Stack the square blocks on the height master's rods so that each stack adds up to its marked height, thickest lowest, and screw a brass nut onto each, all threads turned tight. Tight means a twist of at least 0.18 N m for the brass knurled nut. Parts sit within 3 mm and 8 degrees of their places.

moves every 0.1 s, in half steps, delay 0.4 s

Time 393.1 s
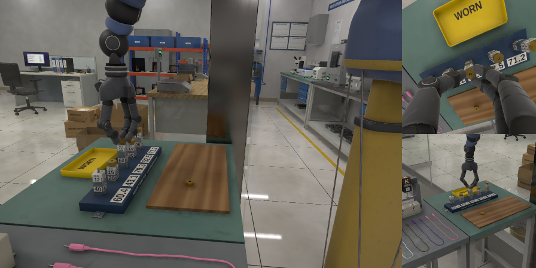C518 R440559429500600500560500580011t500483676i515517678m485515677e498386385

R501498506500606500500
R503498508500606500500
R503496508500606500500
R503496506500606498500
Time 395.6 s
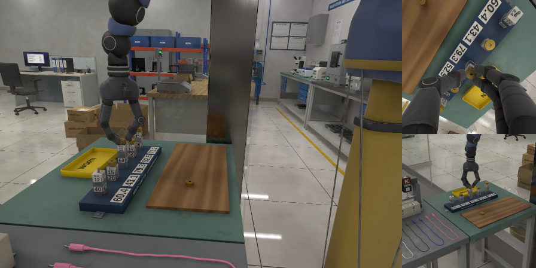C518 R441559430500600500413500451013t500484676i515520679m485518678e503376434

Ri500502499m500503500
Ri500501499
hold
R502496498500484500500i500499499
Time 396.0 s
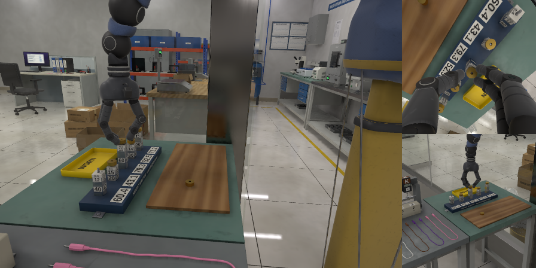C518 R441559431500600500413500451023t500478676i515525679m485522678e503376434

R502496500500458500500i500499500
R500498500500430502500i500498501
R500498500500406502500
R500496498500394500500
R500496498502390500500t500499501
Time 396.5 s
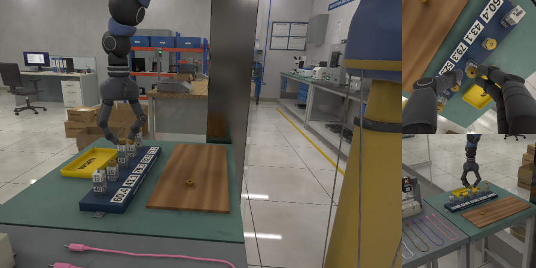C518 R441559431500600500415500447027t500475676i515526678m485524678e502376433

R500498498500388500500
R498498498500388500500
R498498498500392500500
R500496498500394500500
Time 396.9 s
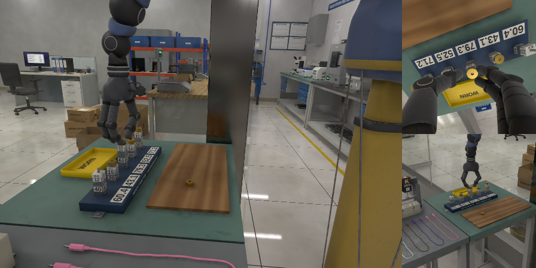C518 R440559431500600500464500407027t500475676i515525679m485524678e501375422

R500496496500394502500
R500496498500394502500
R500496496500394500500
R502498498500394500500
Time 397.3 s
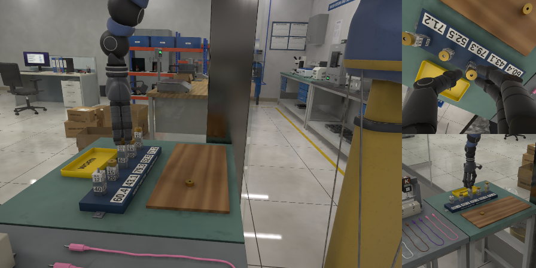C518 R440559431500600500545500411027t500474677i515524679m485524678e499377409

R502498496500394500500
R502496498500394500500
R502496498500394500500
R504498498500398500500
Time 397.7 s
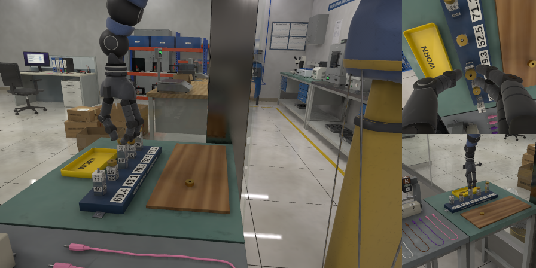C518 R439559431500600500595500469027t500474677i515524679m485524678e499380399

R504498498500400500500
R506498499500398500500
R506496501500398500500
R504496500498400500500
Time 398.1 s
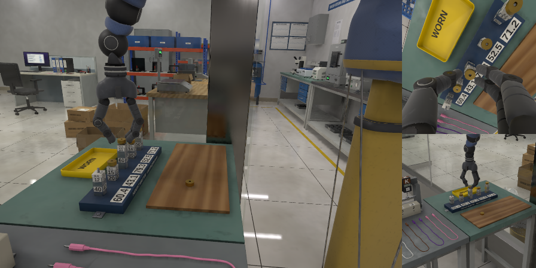C518 R439559430500600500588500547027t500474677i515524679m485524678e498384390

R504496500500400500500
R506498501500400500500
R506498502500400500500
R506498504500398500500
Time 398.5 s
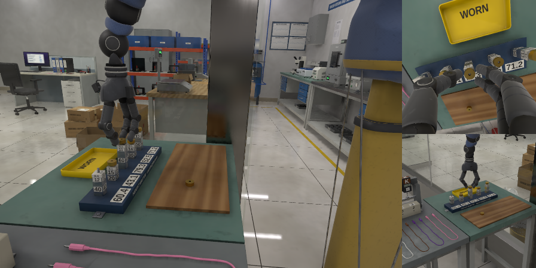C518 R440559430500600501532499595027t500474677i515524679m485524678e498387383

R504498502500398500500
R504498502500402500500
R504498502500416500500
R504496502500434500500t500506500i500494500m500495500
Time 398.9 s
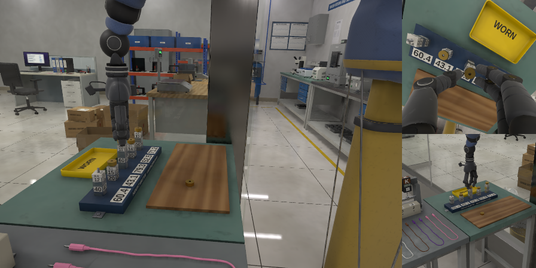C518 R440559430500600501459500591027t500474677i515524679m485524678e498391378

R502496502498464500500
R502496502498488500500t500506500i500494500m500495500
Rt500506500i500494500m500495500
Rt500506499i500499499m500495500
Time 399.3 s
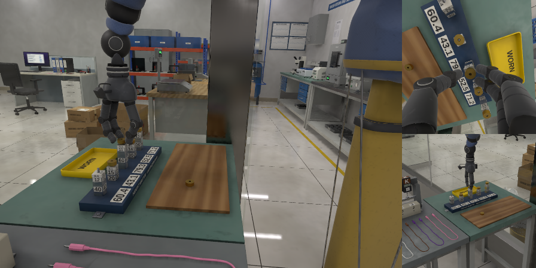C518 R441559430500600501409500542027t500474677i515524679m485524678e499394373

Rt500501499m500495500
Rt500503499i500496499m500499500
Rt500508497i500491498m500496498
Rt500512496i500489497m500493497
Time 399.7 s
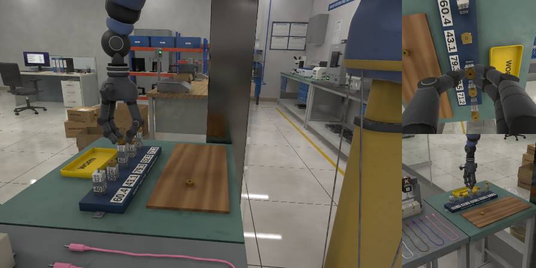C518 R441559430500600500403500526016t500480677i515519679m485518678e498395373

hold
R502498500500506500500
R502498500500530500500
R502498500500558500500t500511495i500490496m500493497
R500498500500580500500t500512495
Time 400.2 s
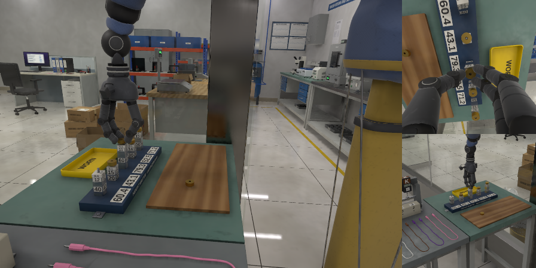C518 R441559430500600500404500526013t500482677i515518679m485516678e498395373

R500496500500594500500t500514495i500488496m500491497
R500496500500600500500t500515494i500488496m500491497
R498498500500602500500
R498498502500602500500
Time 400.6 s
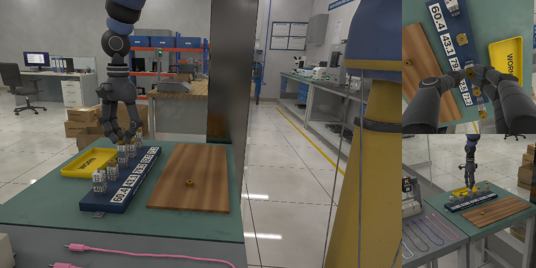C518 R441559430500600500412500547012t500482677i515518679m485516678e498394374

R498498502500602502500
R498498502500600500500
R498498504500600500500
R498498504500602500500
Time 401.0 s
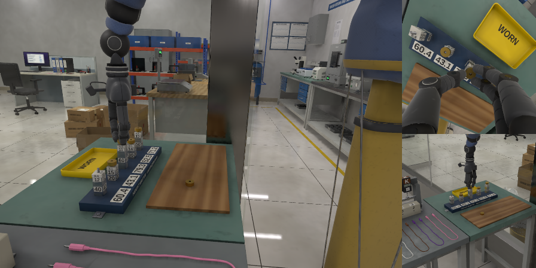C518 R440559429500600500465500594011t500483677i515517678m485515678e498391378

R499496506500602500500
R499498506500602500500
R499498506502604500500
R501498506502604500500
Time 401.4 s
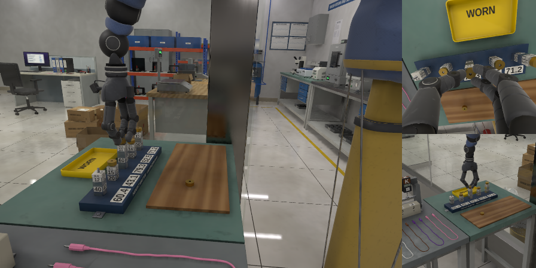C518 R440559429500600500539500592011t500483677i515517678m485515678e498387384

R501498508500606500500
R501498508500606500500
R503498508500606500500
R505498508500606500500
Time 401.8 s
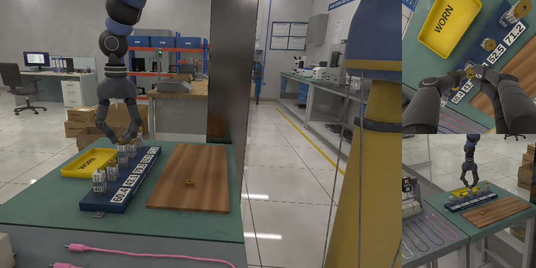C518 R439559429500600500592500539011t500483677i515517679m485515678e498384390

R505498508500606500500
R505498508502606500500
R507496507500608498500
R507496507500610498500
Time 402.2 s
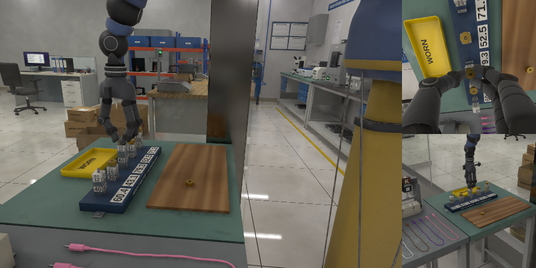C518 R439559430500600499592500462011t500483677i515517679m485515678e499380399

R507498507500610500500m500489495
R508498505500610500500
R508498505500612500500
R506496502500612498500
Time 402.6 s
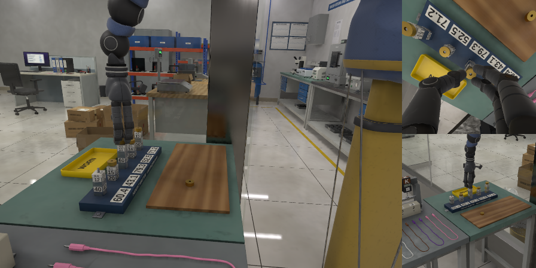C518 R440559431500600500537500407011t500483676i515517679m485516678e499377410

R506496502500598498500t500512495i500486494
R504498502502580500500
R504498504502550500500
R504496504502520500500
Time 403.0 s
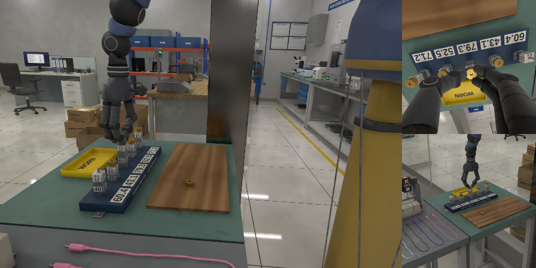C518 R440559431500600499457499410011t500484676i515518679m485517678e501376423

hold
hold
Rt500508497i500490497m500493497
Rt500502499i500498499m500498499
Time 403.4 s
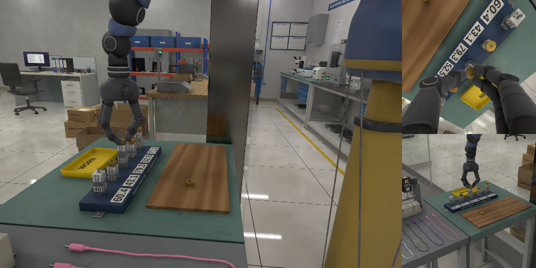C518 R441559430500600500413500450011t500484676i515519679m485516678e503376434

Rt500499500i500501500m500501500
Rt500497500i500502500m500502500
Rt500496500i500503500m500503500
Rt500494500i500504499m500505500
Rt500494500i500504499m500506500
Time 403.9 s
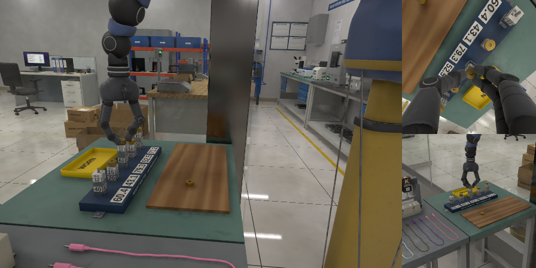C518 R441559430500600500413500451012t500484676i515519679m485517678e503376434

Rt500495500m500503500
Ri500501499
hold
R502498498500492500500
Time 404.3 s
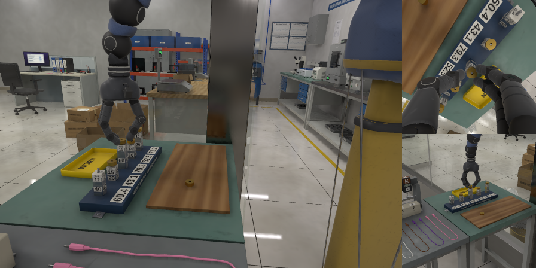C518 R441559431500600500413500451020t500480676i515524679m485521678e503376434

R500498500500466500500i500499500
R498498502500438500500i500498500
R498498500500412500500
R500498498500396500500i500498500e484516428
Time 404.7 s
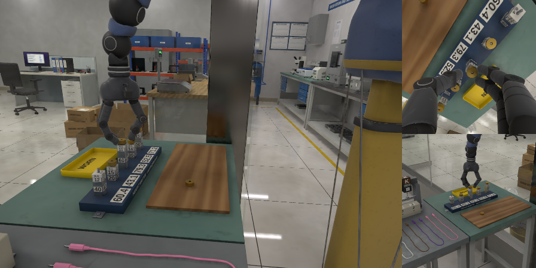C518 R441559431500600500413500450028t500475676i515527678m485524678e502376433

R500496498500390500500i500498500
R500496498500390502500i500497500
R498496496500390502500i500499500
R500498498500390500500
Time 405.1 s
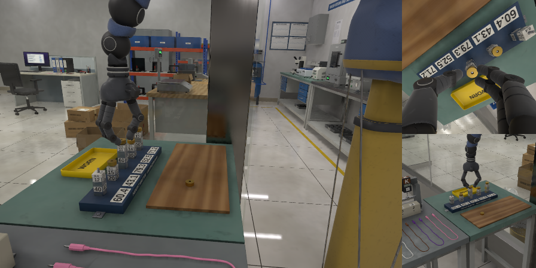C518 R440560431500600500441500419028t500475676i515526678m485524678e501376427

R500498498500392500500
R500498496500392500500
R500496496500394502500
R500496496500394502500
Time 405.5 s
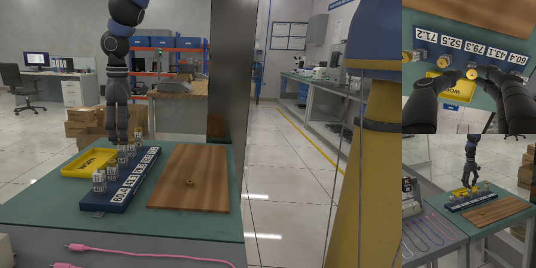C518 R440560431500600500519500402027t500475676i515524678m485524678e500377413

R502498496500394500500
R504498496500394500500
R504496498500396500500
R504496498500396500500
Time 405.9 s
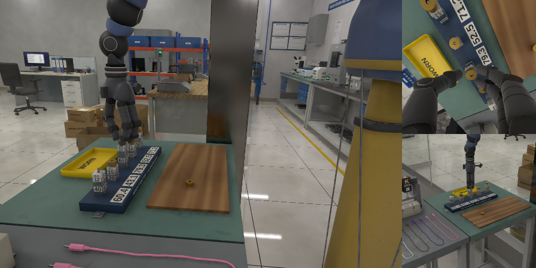C518 R439560430500600500584500446027t500475676i515524678m485524678e499380401

R504498498500396500500
R506498499500398500500
R506496499500398500500
R506496501500398500500
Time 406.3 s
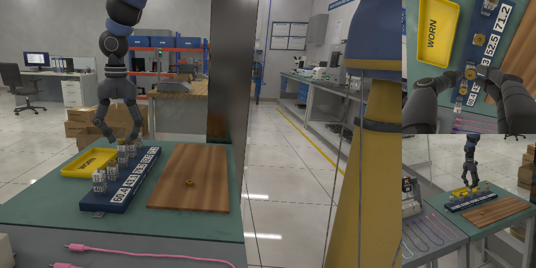C518 R439560430500600500598500522027t500475676i515524678m485524678e498383392

R504498500500398500500
R504498502500400502500
R506498502498400500500
R506496502500400500500
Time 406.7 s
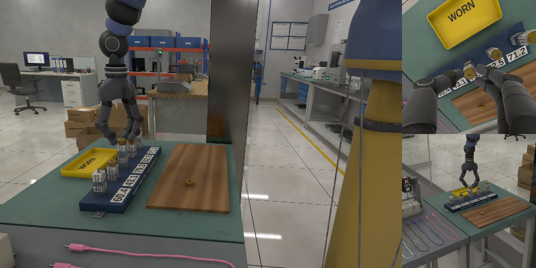C518 R440560430500600500554499584027t500475676i515524678m485524678e498386385

R504496504500400500500
R504496504500398500500
R504498504500400500500
R504498504500412500500
